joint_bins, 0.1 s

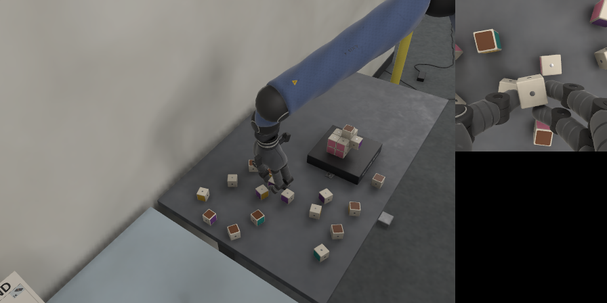R joints 122 9 -130 98 -57 26 -5, 776 -5 92, 0 -9 -100, -100 0 0, 18, tips 0 -23 176, 15 24 179, -15 12 175. Torso joints 575. Base. Camera 199 556 1013, 59 -41 -70, -64 -77 -8

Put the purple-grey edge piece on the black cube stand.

133 136 124 140 131 123 107 6 128 128 128 128 129 128 128 129 128 128 128 128 128
